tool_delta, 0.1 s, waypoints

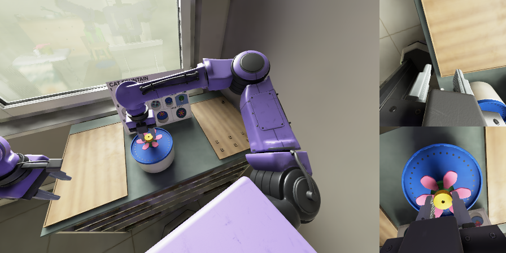R -175 438 313, 0 100 0, -96 0 -28, 35. L -401 416 106, 0 100 0, 2 0 100, 44. Base. Head -32 50. Camera 613, 0 77 64, 100 0 0

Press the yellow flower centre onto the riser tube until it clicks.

R500500508500500500490 L500500500500500499500 B500500500 E500500
